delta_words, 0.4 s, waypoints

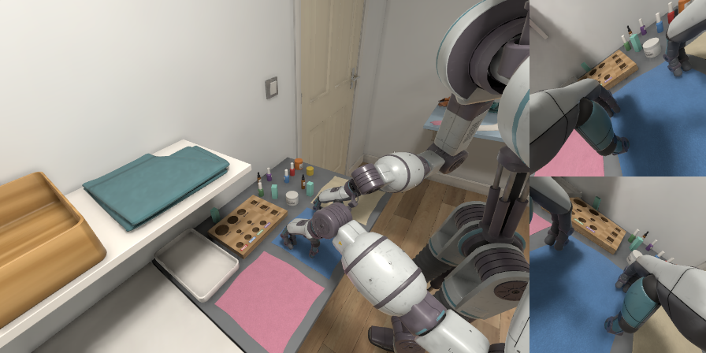R 197 724 726, 1 100 0, -76 1 65, 70, tips 22 11 153, 30 102 155, 6 102 154. L 69 722 583, 1 100 0, 75 -1 -66, 60, tips 21 -18 153, 30 -98 154, 6 -98 154. Base. Camera 755, -5 57 82, 100 9 0

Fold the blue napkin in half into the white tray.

R left 1 down 7 near 2 tipaway 0 close 11t500510500i500494500m500496500 L down 9 tipaway 0t500500500i500500500 B500500500
